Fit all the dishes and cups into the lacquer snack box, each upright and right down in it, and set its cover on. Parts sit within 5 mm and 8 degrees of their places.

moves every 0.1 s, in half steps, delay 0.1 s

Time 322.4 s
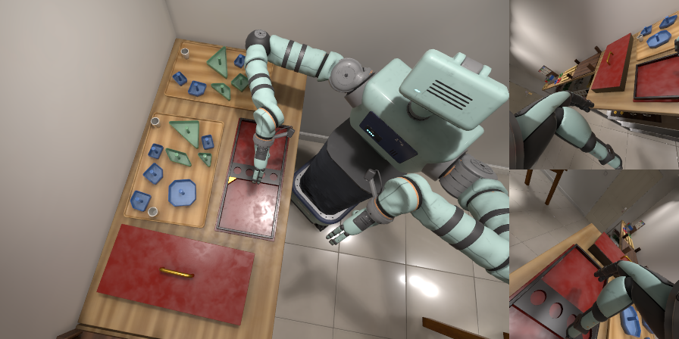C571 R508712326500600500473500404081t513490603i518589604m503590605e505674422 L561681273500600501577499564080t513510603i518411604m503410605e638633241

Re489524493 L504538502e488546489
Re491526492 L503538500e488546489
Re491524492 L503536500e489542491
Re491524492 L503534500e489542491
Re489528491 L503532500e489544491
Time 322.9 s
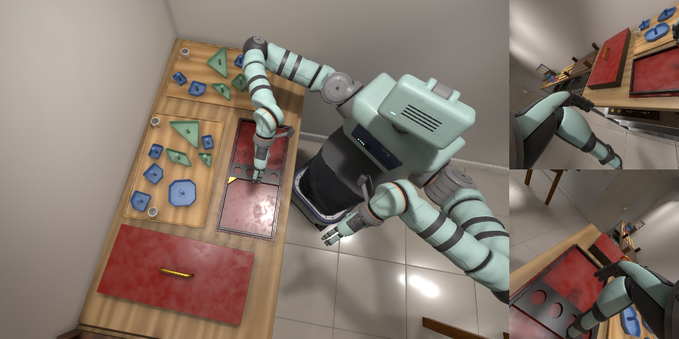C571 R508712326499600500473500404081t513490603i518589604m503590605e503680421 L561691273501600501577499564080t513510603i518411604m503410605e636644239

R503498500e489532491 L503532500e489544491
Re488532489 L503530500e489542491
Re490530488 L504526502e491540492
Re490530488 L503524503e489538493
R501500502e490526488 L501520502e489532493
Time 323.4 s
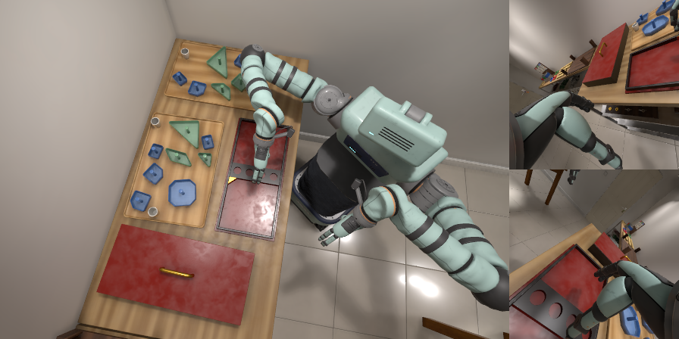C571 R508712326499600500473500404081t513490603i518589604m503590605e501688419 L561701273500600501577499564080t513510603i518411604m503410605e634655237

Re491522489 L503518500e492526494
Re491520489 L504516502e493522495
Re491518489 L504514502e493522495
L503510500e493518495
R502500499 L503508500e495512497
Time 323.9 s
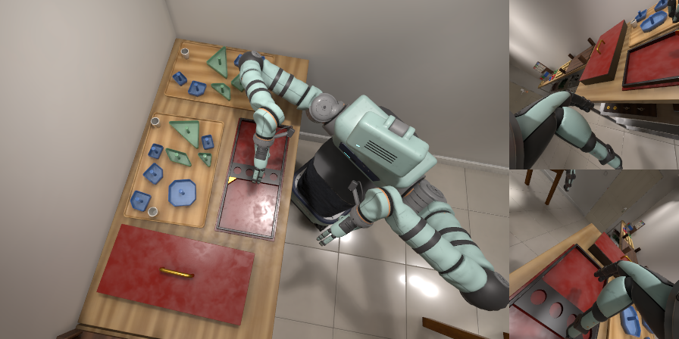C571 R508712326499600500473500404081t513490603i518589604m503590605e500692417 L562705273500600501577499564080t513510603i518411604m503410605e634661236

R503500500 L504504502498500501500e496508498
hold
hold
L501498502
Rm500498500
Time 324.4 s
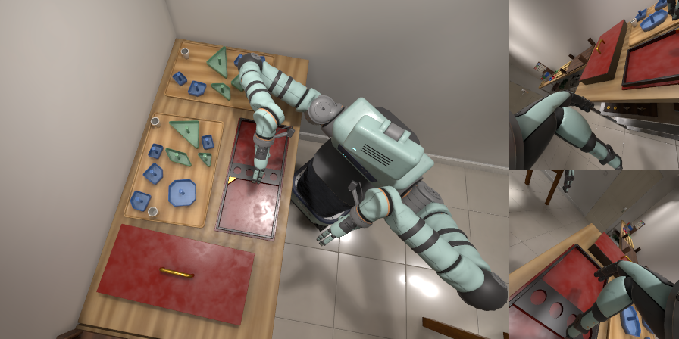C571 R508712326499600500473500404081t513490603i518589604m503590605e500693417 L562706273500600500577500564080t513510603i518411604m503410605e634661236

Ri498500500m500484499
Ri497500500m500463488
Ri496500500m501453468
Ri497500500m502465463
hold
